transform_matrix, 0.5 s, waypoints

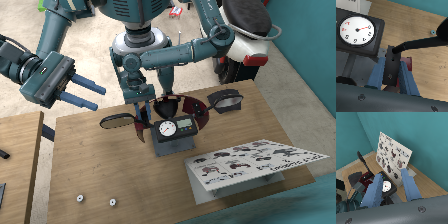R 506 -178 474, 47 78 -41, 86 -51 0, 34. L 457 -83 222, 63 -4 -77, -5 -100 0, 25. Base. Camera 749 -83 786, -45 15 -88, 29 96 1
right matrix: 0.206 0.858 0.469 0.506 0.352 -0.513 0.783 -0.178 0.913 0.004 -0.408 0.474; gripper: 0.034
left matrix: 0.773 -0.051 0.633 0.457 -0.036 -0.999 -0.036 -0.083 0.634 0.005 -0.774 0.222; gripper: 0.025
base: 0.000 0.000 0.000

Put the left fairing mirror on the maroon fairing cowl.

right matrix: 0.206 0.858 0.470 0.506 0.352 -0.513 0.783 -0.178 0.913 0.004 -0.408 0.474; gripper: 0.035
left matrix: 0.772 -0.051 0.633 0.456 -0.035 -0.999 -0.038 -0.084 0.634 0.007 -0.773 0.204; gripper: 0.001
